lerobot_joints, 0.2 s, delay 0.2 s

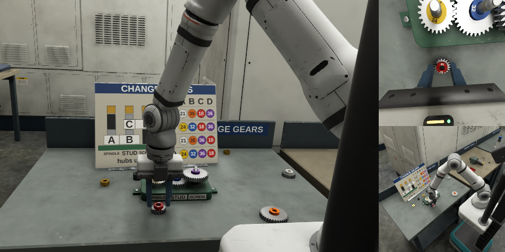R joints -41 38 117 0 25 39, 413 303 889, -1 0 -100, 2 -100 0, 36. Torso joints 572. Base. Camera -316 355 1306, 95 -16 -28, -15 -99 6
{"j1.pos": -40.6, "j2.pos": 38.2, "j3.pos": 117.0, "j4.pos": 0.2, "j5.pos": 25.1, "j6.pos": 39.4, "grip.pos": 33, "t1.pos": 571.8, "forward.pos": 0.0, "left.pos": 0.0, "turn_left.pos": 0.0}

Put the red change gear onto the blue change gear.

{"j1.pos": -40.6, "j2.pos": 38.8, "j3.pos": 116.9, "j4.pos": 0.2, "j5.pos": 24.6, "j6.pos": 39.4, "grip.pos": 15, "t1.pos": 571.8, "forward.pos": 0.1, "left.pos": 0.0, "turn_left.pos": 0.0}
